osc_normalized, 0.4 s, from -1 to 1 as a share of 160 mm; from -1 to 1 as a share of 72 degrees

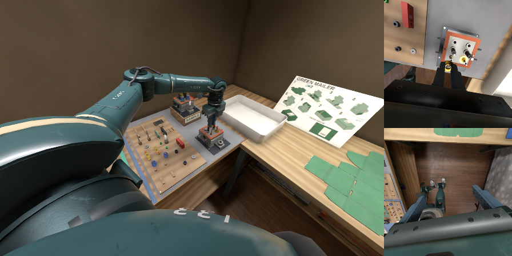R 368 -310 493, 0 0 -100, 0 -100 0, 110. L 561 287 147, 0 2 -100, 96 -26 -1, 15. Base. Head 38 42. Camera 95 51 579, 58 46 -67, 62 -79 0

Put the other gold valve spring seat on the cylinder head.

[0.000, 0.000, 0.000, 0.000, 0.000, 0.000, -1.00, 0.039, -0.010, -0.078, -0.006, 0.002, 0.001, 0.80, 0.000, 0.000, 0.000, 0.000, 0.000]
